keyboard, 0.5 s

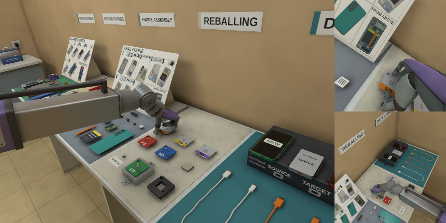R -48 487 745, -10 99 7, 73 2 68, 22, tips 16 19 106, 16 79 105, 7 33 76, -8 29 69, -17 31 61. Base. Camera 491, -4 47 88, 100 8 0

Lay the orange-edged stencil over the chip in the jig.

> a1 r12 s2 x15
